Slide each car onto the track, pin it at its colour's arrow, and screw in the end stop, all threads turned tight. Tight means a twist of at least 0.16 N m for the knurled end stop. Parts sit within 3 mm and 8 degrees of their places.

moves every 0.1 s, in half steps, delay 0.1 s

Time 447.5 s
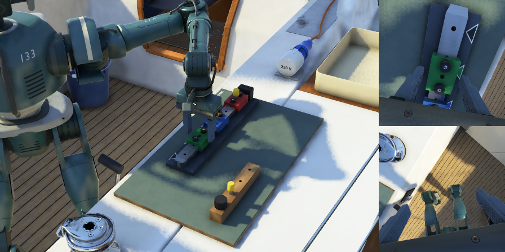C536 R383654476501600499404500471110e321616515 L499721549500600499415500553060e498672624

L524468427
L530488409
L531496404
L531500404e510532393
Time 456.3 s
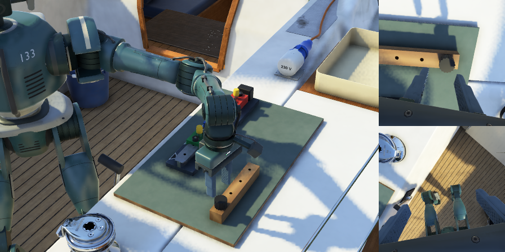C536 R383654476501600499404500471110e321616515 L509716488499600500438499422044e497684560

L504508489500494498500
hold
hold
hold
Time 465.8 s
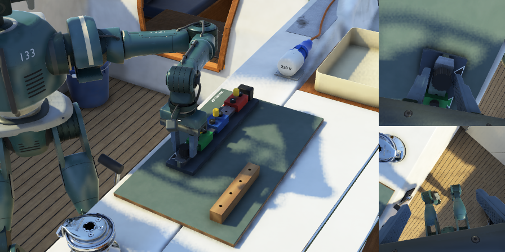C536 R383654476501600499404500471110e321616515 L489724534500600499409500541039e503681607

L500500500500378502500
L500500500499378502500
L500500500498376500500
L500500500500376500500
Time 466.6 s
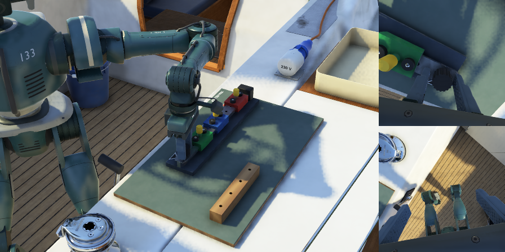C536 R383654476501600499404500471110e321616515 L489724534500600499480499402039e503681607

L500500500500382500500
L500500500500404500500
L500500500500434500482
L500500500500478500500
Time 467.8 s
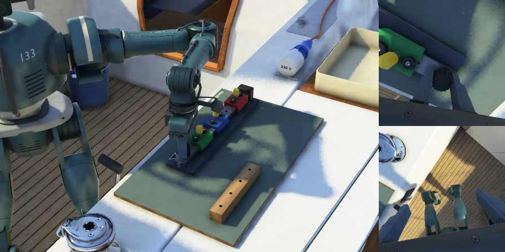C536 R383654476501600499404500471110e321616515 L489724533500600499464499407028e503680607

L499500502500622498500
L499500502500622498500
L500500502500624498500
L500500502500624498500
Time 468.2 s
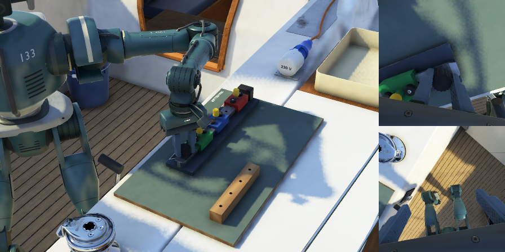C536 R383654476501600500404500471110e321616515 L489724533499600499405499469028e503680607

L500500502500622498500
L500500502499622496500
L500500502499624496500
L500500502499622496500
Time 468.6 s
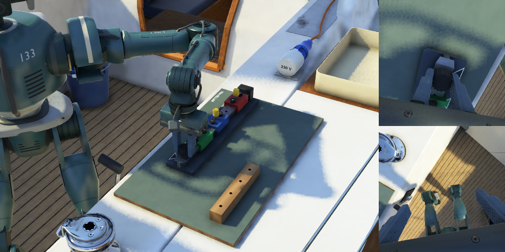C536 R383654476501600499404500471110e321616515 L489724533499600500417499555028e503681606

L500500502500624498500
L500500502500624498500
L502500501497624497500
L502500500497624497500
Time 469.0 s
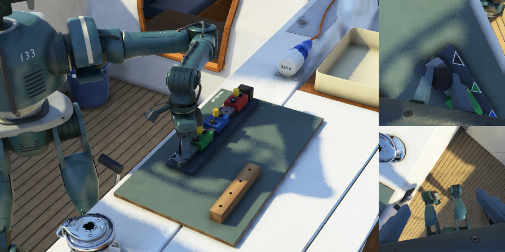C536 R383654476501600499404500471110e321616515 L489724533499600500491500600028e503681606

L502500500498622499500
L502500500498622499500
L500498500498620499500
L500498500498596499500
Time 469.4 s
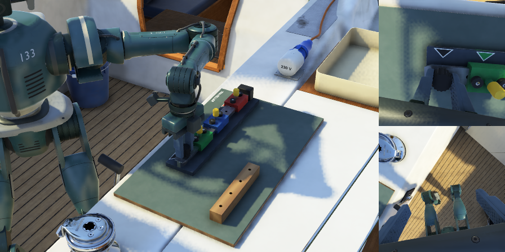C536 R383654476501600499404500471110e321616515 L489724534499600500572500569028e503681606

L500498500498568499500
L500498500498538499500
hold
hold
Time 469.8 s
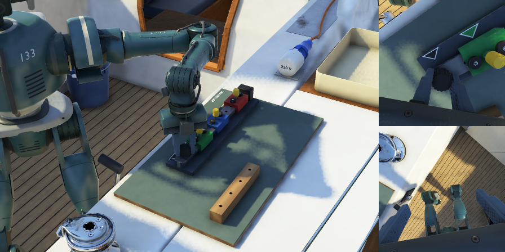C536 R383654476501600499404500471110e321616515 L489724534500600500597500523028e503681607

hold
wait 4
L500498500500484500511
L500498500498462500500
L500498500498428500500
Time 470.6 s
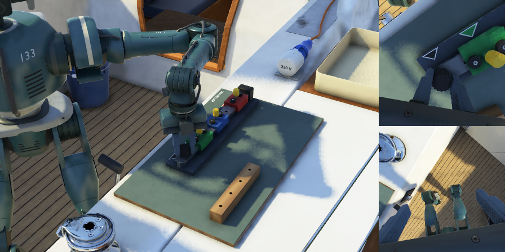C536 R383654476501600499404500471110e321616515 L489724534500600500596500526028e503681606

L500500500500398500500
L500502498500380502500
L500502500500376502500
L500500500500376500500
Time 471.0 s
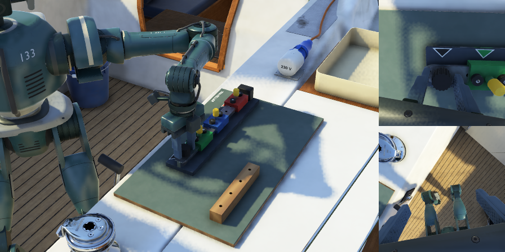C536 R383654476501600499404500471110e321616515 L489724533500600499559501580039e503681607

L500500500500378500500
L498500500500378500500
L500500500499376502500
L500500500499376502500
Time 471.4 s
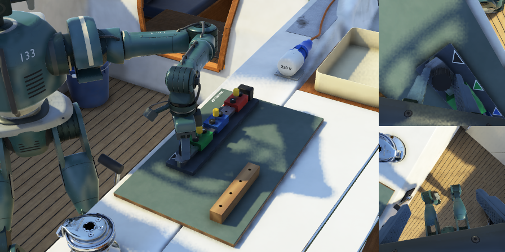C536 R383654476501600499404500471110e321616515 L489724534500600499475501597039e503681606

L500500500500376502500
L500500500500378500500
L500500500500376500500
L500500500500376502500
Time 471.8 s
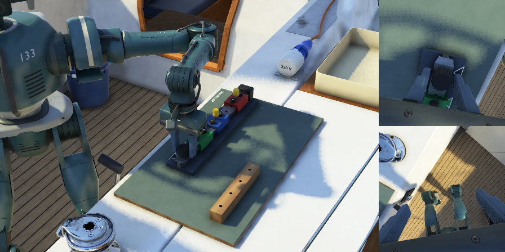C536 R383654476501600499404500471110e321616515 L489724533500600499409500541039e503681607

L500500500500376502500
L500500500500378502500
L500500500500378500500
L500500500498376500500
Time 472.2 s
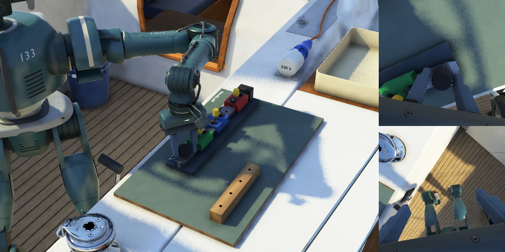C536 R383654476501600499404500471110e321616515 L489724534500600499411500454039e503681606

L500500500498376500500
L500500500500378502500
L500500500500376502500
L500500500498378500500
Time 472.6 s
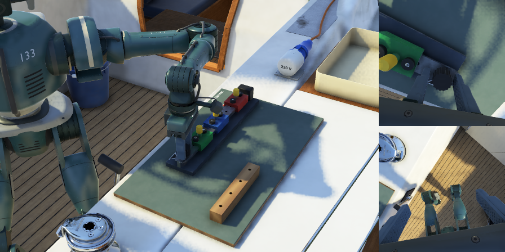C536 R383654476501600499404500471110e321616515 L489724534500600499480499402039e503681606

L500500500498382500500
L500500500500404502500
L500500500500434502483
L500500500500478500500
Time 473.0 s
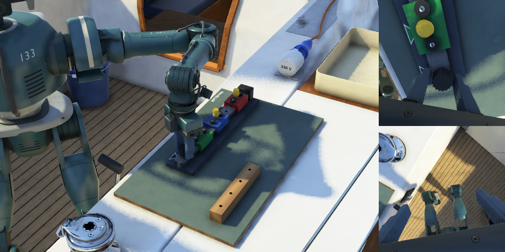C536 R383654476501600499404500471110e321616515 L489724534500600499558499419039e503681607

L500500500500522498500
L500500500500570500500
L500500500500604498500
L500500500500620498491
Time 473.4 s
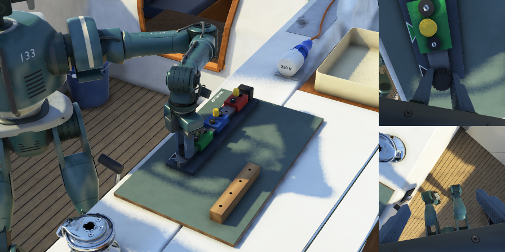C536 R383654476501600499404500471110e321616515 L489724533499600499549500413028e503681607

L500500500500624498500
L500500500500624498500
L500500500500624498500
L500500500500624498500
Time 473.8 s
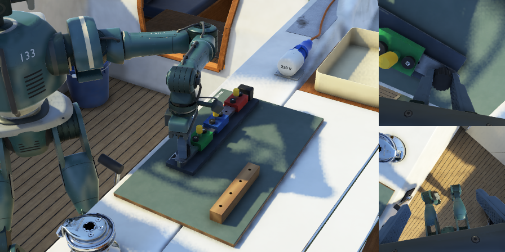C536 R383654476501600499404500471110e321616515 L489724533499600499464499407028e503682606

L500500500499622496500
L500500500499622496500
L500500500500624498500
L500500500500624498500e501492504
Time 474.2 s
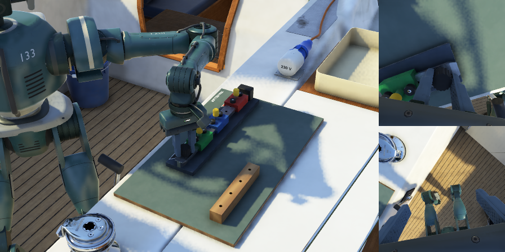C536 R383654476501600499404500471110e321616515 L489724533500600500405499469028e503682606

L500500500500624498500
L500500500500624498500
L500500500498624499500
L500500500498624499500
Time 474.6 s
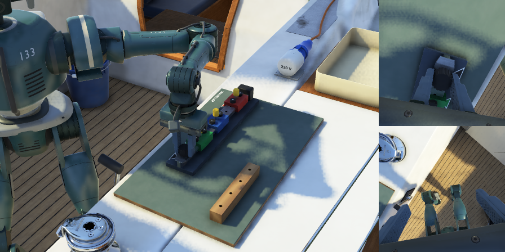C536 R383654476501600499404500471110e321615515 L489724533499600500417500555028e503681606

L500500500498624499500
L500500500498624499500
L500500500498622499500
L500500500498622499500
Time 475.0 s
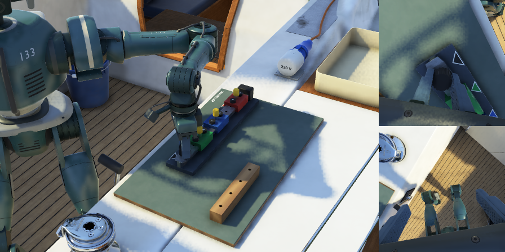C536 R383654476501600499404500471110e321615515 L489724533499600500491500600028e503681606

L500500500498624499500
L500498500498622499500
L500498500498620499500
L500498500498598499500
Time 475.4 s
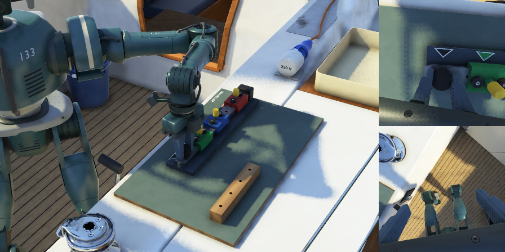C536 R383654476501600499404500471110e321615515 L489724533500600500572500570028e503682606

L500498500498566499511
L500498500498520500500
L500500500498478500500
L500502500498432500500
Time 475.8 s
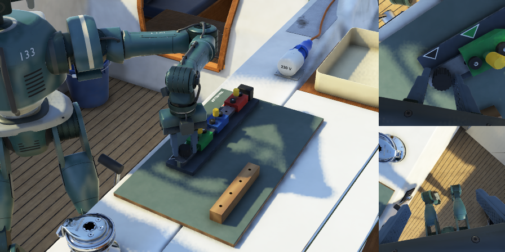C536 R383654476501600499404500471110e321615515 L489724534500600500596500528039e503681606

L500500500500396500500
L500500500500380500500
L500500500500378500500
L500500500498376500500
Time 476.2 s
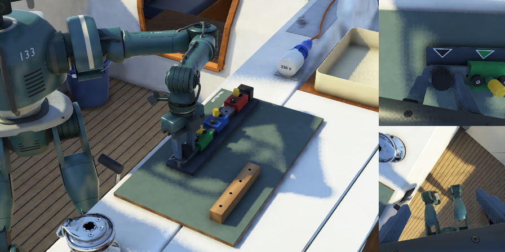C536 R383654476501600499404500471110e321615515 L489724534500600499559500581039e503681606

L500500500498376500500
L500500500500376502500
L500500500500378502500
L500500500500378502500
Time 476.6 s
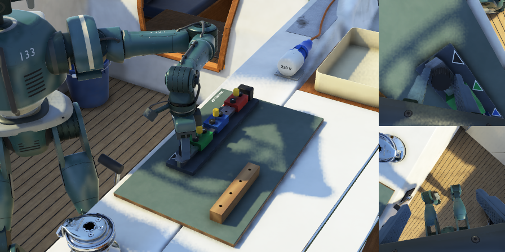C536 R383654476501600499404500471110e321615515 L489724534500600499474501597039e503681607

L500500500500376500500
L500500500500378500500
L500500500498376500500
L500500500499376502500
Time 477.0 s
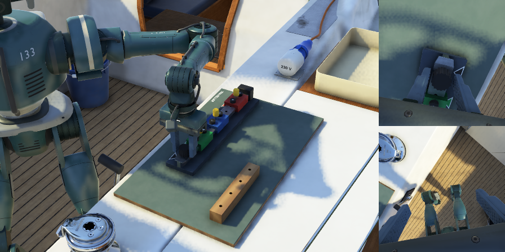C536 R383654476501600499404500471110e321615515 L489724534500600499409501540039e503682606

L500500500499378502500
L500500500500378502500
L500500500500376502500
L500500500500376502500
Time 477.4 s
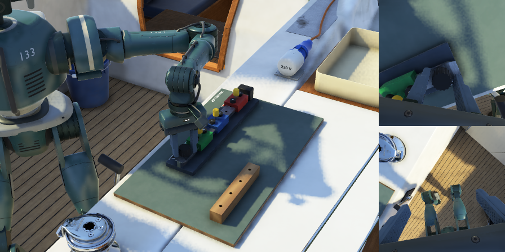C536 R383654476501600499404500471110e321615515 L489724534500600499411500454039e503681607

L500500500500376500500
L500500500500378500500
L500500500498378500500
L500500500498378500500
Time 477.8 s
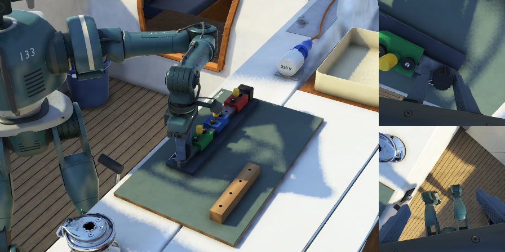C536 R383654476501600499404500471110e321615515 L489724534500600499481499402039e503682606

L500500500500380502500
L500500500500404502500
L500500500500432500500
L500500500500464500500
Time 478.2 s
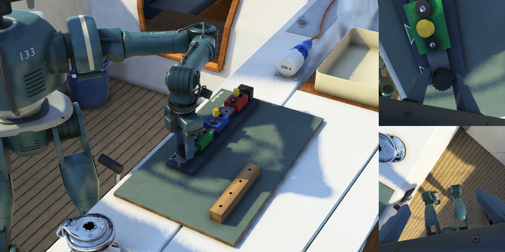C536 R383654476501600499404500471110e321615515 L489724534500600499559500419039e503682606

hold
L500500500500498500500
hold
hold
hold
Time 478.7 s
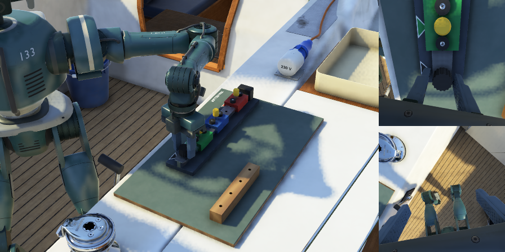C536 R383654476501600499404500471110e321615515 L489724534500600500571500430039e503682606

hold
L500502500
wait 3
L500500500500516500483
L502500500500536500500
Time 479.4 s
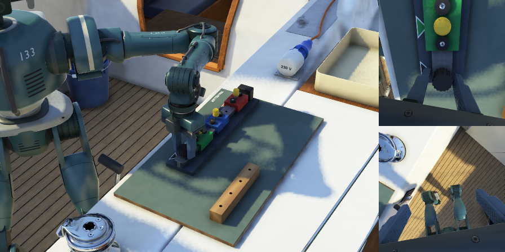C536 R383654476501600499404500471110e321615515 L489724534500600499571500429039e503682606

L502500500500572500500
L500500500500604500500
L500500500500618498500
L500500500500622498500
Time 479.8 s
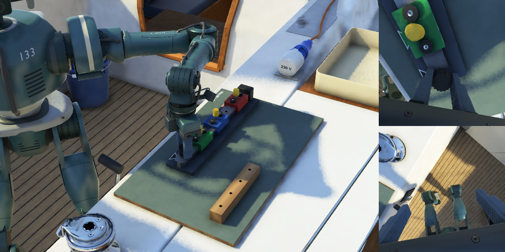C536 R383654476501600499404500471110e321615515 L489724533500600499530499405028e503682607

L500500500500624498490
L500500500500624498500
L500500500500624498500
L500500500500622498500
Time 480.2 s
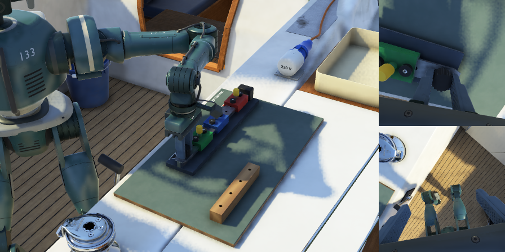C536 R383654476501600499404500471110e321615515 L489724533500600499444499417028e503682607

L500500500500624498500
L500500500500624498500
L500500500499622496500
L500500500499622496500
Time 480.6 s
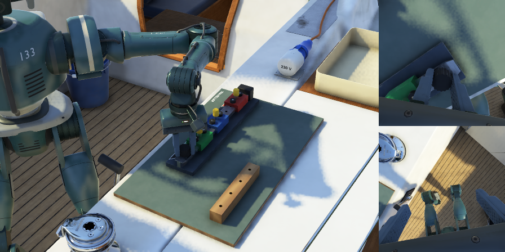C536 R383654476501600499404500471110e321615515 L489724533499600500400499492028e503682606

L500500500499624496500
L500500500497624497500
L500500500498624499500
L500500500498622499500
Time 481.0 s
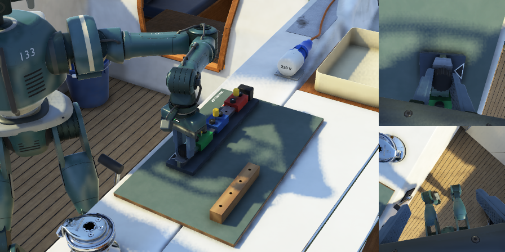C536 R383654476501600499404500471110e321615515 L489724533499600500431500573028e503682606

L500500500498622499500
L500500500498624499500
L500500500498624499500
L500500500498624499500
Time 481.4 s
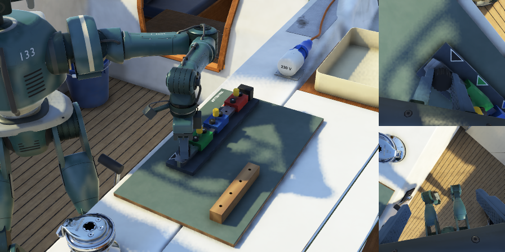C536 R383654476501600499404500471110e321615515 L489724533499600500513500599028e503683606

L500500500498624499500
L500500500498618499500
L500500500498598499500
L500500500498568499511
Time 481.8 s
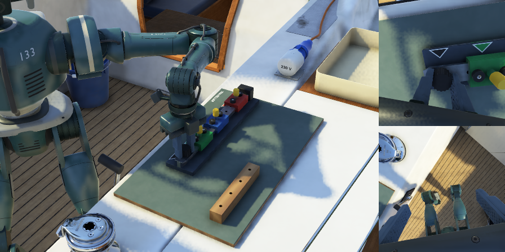C536 R383654476501600499404500471110e321615515 L489725534500600500585500553028e503683606

L500500500498522500500
L500498500498478500500
L500500500498430500500
L500500500498396500500
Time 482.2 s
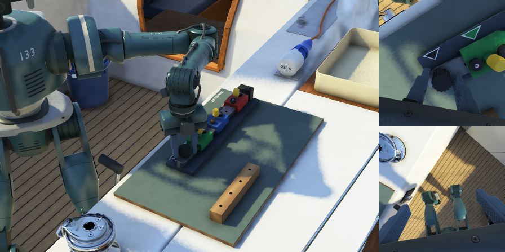C536 R383654476501600499404500471110e321615515 L489724534500600500594500534039e503682606

L500500500500380500500
L500500500500378500500
L500500498498376500500
L500500500499376502500
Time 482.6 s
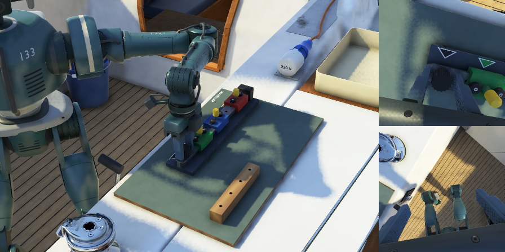C536 R383654476501600499404500471110e321615515 L489725534500600499540500592039e503682607

L500500500500376502500
L502500500500378502500
L500500500500378500500
L500500500500376500500
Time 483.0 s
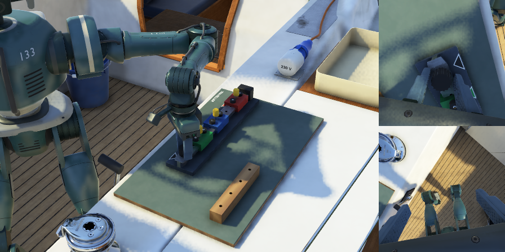C536 R383654476501600499404500471110e321615515 L489724533500600499454501589039e503682607

L500500500500376502500
L500500500499376502500
L500500500498378500500
L500500500500378500500
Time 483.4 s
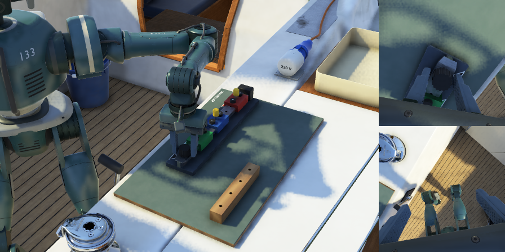C536 R383654476501600499404500471110e321615515 L489724534500600499402500519039e503682607

L500500500500376502500
L500500500499378502500
L500500500499376502500
L500500500500376502500
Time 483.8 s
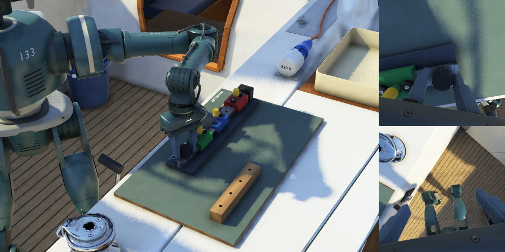C536 R383654476501600499404500471110e321615515 L489724534500600499423499436039e503682607

L500500500500376502500e502496500
L500500500500376500500
L500500500500376500500
L500500500500382500500
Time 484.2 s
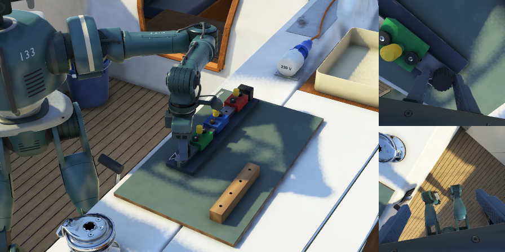C536 R383654476501600499404500471110e321615515 L489724534500600499502499400039e503682607

L500500500498404500500
L500500500498430500500
L500500500500462500500
hold
